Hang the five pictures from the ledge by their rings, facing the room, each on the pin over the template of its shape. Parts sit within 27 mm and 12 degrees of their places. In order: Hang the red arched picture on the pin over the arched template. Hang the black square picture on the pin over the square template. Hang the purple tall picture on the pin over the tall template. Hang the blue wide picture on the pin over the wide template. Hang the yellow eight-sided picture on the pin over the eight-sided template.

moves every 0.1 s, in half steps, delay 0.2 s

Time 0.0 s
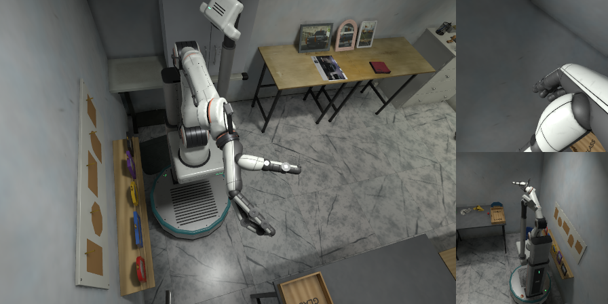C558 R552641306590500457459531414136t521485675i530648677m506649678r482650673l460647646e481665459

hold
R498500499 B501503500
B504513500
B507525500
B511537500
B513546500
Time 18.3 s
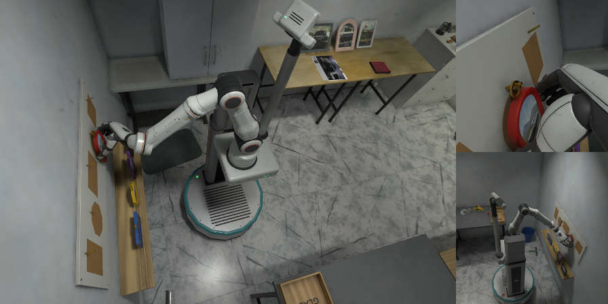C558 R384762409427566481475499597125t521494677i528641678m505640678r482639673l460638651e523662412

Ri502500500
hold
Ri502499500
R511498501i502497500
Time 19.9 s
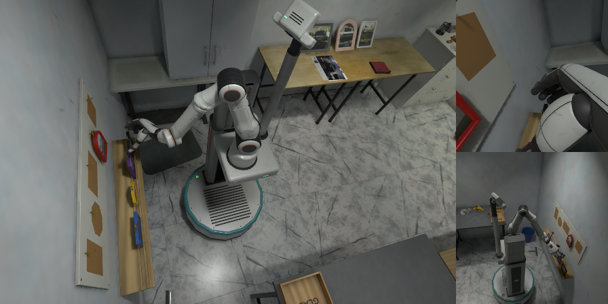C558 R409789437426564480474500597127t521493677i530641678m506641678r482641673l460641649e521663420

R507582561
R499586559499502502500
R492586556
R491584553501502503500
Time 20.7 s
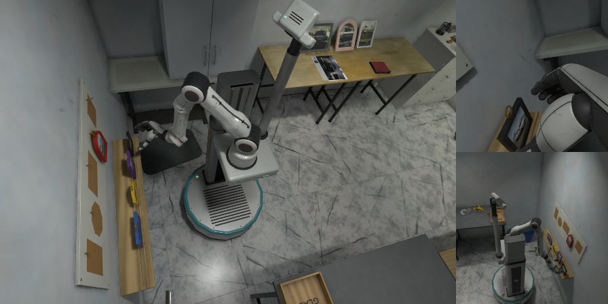C558 R408825461424562479473500596127t521493677i530641678m506641678r482641673l460641649e490688438

hold
hold
hold
hold
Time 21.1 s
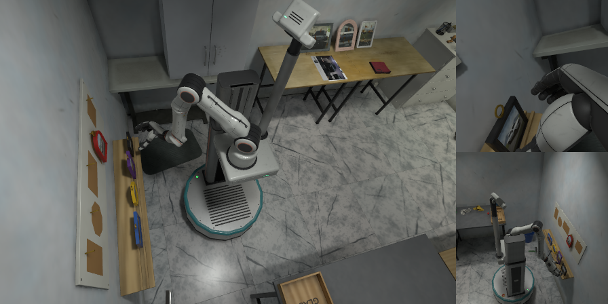C558 R407828463424562480474500597127t521493677i530641678m506641678r482641673l460641649e488691440

hold
hold
R501498498
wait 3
R490506493
R477514487
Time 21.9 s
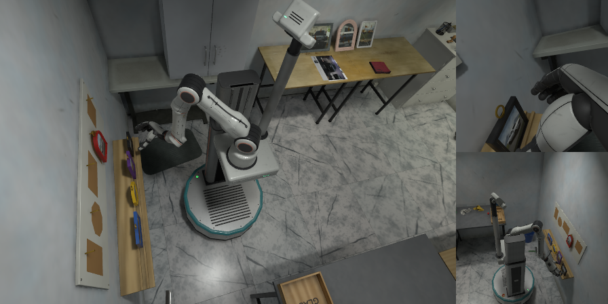C558 R407828463424562480474500597127t521493677i530641678m506641678r482641673l460641649e488691439

R465524484
R458530485
R458532485
R466528489
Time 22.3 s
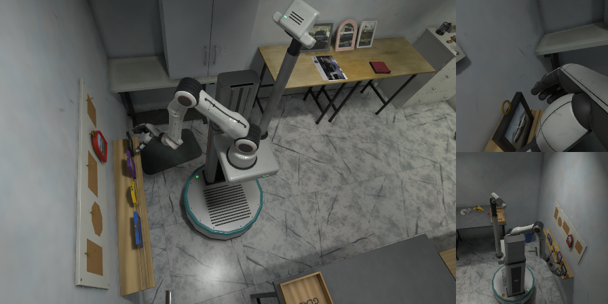C558 R400833460424562480474500597127t521493677i530641678m506641678r482641673l460641649e483697437

R474520490
R483514494
R491508496
hold
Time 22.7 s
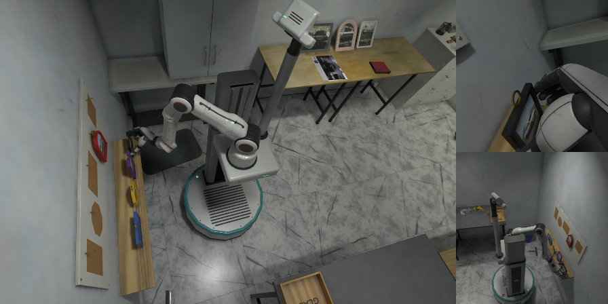C558 R393839459424562480474500597127t521493677i530641678m506641678r482641673l460641649e479703436

hold
Rt500502500i500496500m500497500r500498500l500499500
Rt500508500i500491500m500491500r500492500l500495502
Rt500502500i500499500m500499500r500493500
Rt500509501i500496501m500499500r500494500l500496502
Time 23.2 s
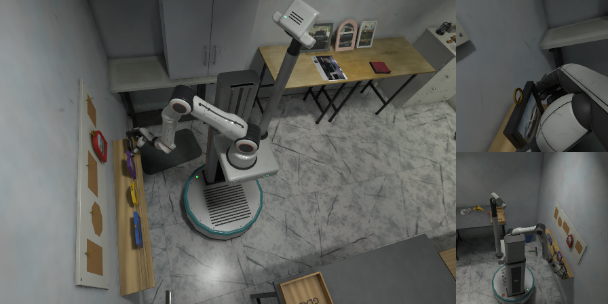C558 R393839458424562480474500597123t521494677i530638678m506639678r482640673l460639650e479703435

Rt501524501i500487501m500493500r500495500l500495502
Rt501539499i499478501m500487500
Rt502539498i499478501
Ri499477501m500488500r500498500l501499501
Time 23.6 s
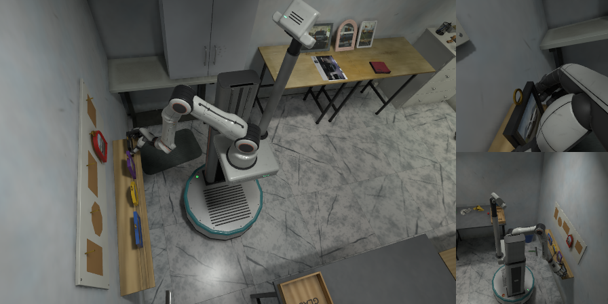C558 R393839458424562480474500597110t521503677i530634678m506634678r482631673l460633653e479703435

Ri500476501
hold
hold
R503480499
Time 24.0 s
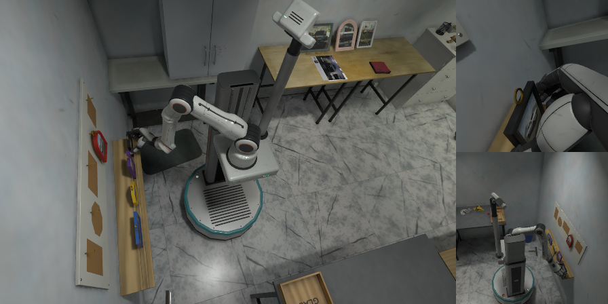C558 R393839458424562480474500597109t522504678i530634678m506634678r483629673l461631653e479703435

R503462499
R501442498
R502428496
R500410496
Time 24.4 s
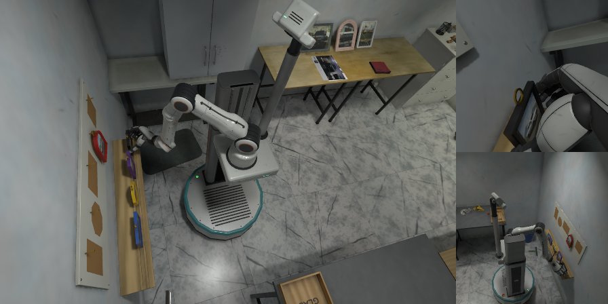C558 R393832458424562480475500597109t521504678i530634678m506635678r482629673l461631653e482697435

R499396493
R498390490
R499392488
R499390488501498498500
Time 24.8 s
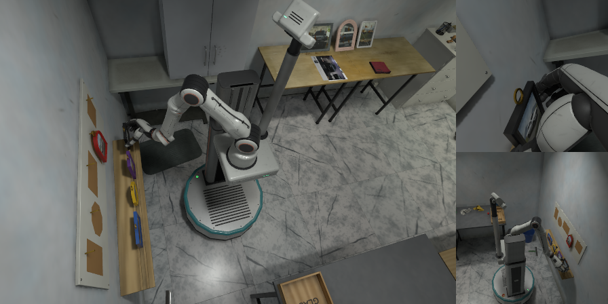C558 R392811457424562481475500597109t521504678i530634678m506635678r482629673l461631653e495681431

R501390489
R500390491
R496390489
R492392488
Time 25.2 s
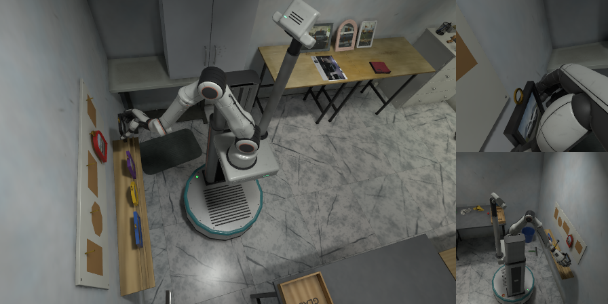C558 R392787455425563481475499597109t521504678i530634678m506635678r482629673l461631653e512667427

R491388485501500498500
R487392485
R482394483500498500500
R477400483
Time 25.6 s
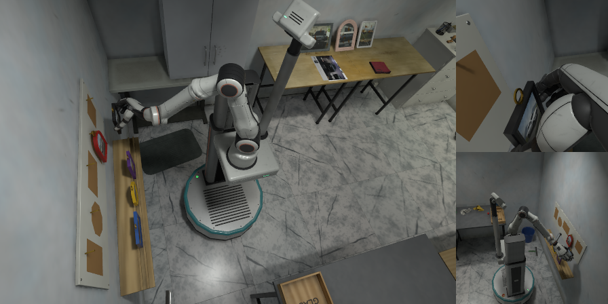C558 R390764453426564481475500597109t521504678i530634678m506635678r482629673l461631653e528660424

R479412484
R484436488
R486454491
R495478496
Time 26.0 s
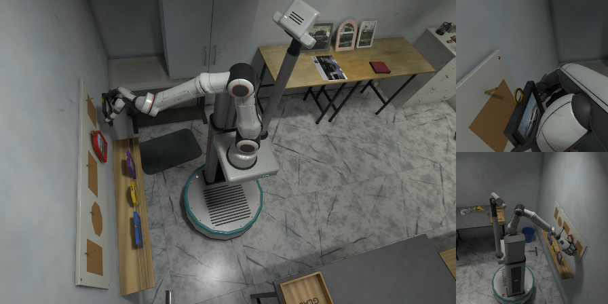C558 R385745450426564481475500597109t521504678i530634678m506635678r482629673l461631653e534658423

R501492498
hold
hold
hold
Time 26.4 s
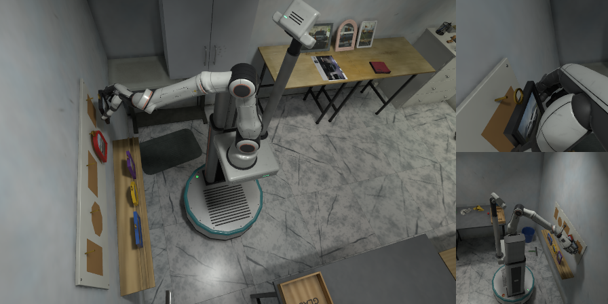C558 R384743449426564480474500597109t521504678i530634678m506635678r482629673l461631653e535658423

hold
hold
R503498497
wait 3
R491498496
R479500493
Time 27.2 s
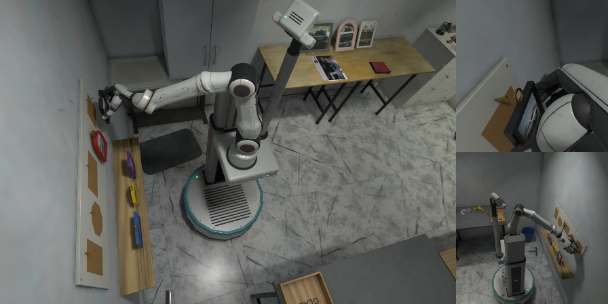C558 R384743449426564480474500597109t521504678i530634678m506635678r482629673l461631653e535658423

R474502490
R476502491
R479502493
R483504494
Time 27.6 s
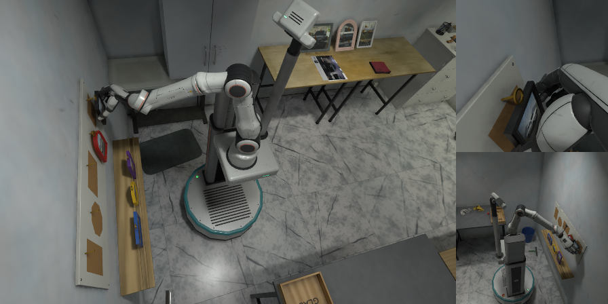C558 R378744448426564480474500597109t521504678i530634678m506635678r482629673l461631653e530659423

R487506494
R489508495
R495508496
R501510498
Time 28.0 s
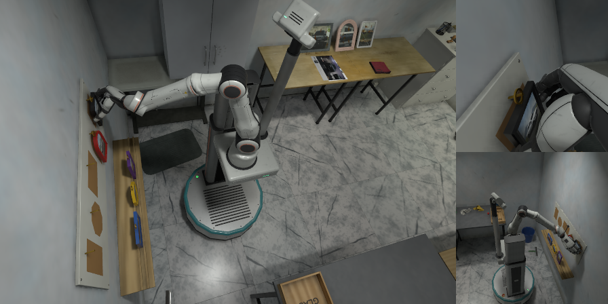C558 R374746447426564480474500597109t521504678i530634678m506635678r482629673l461631653e525661423

R502506496
hold
hold
Rt501528499i499482501m500491500
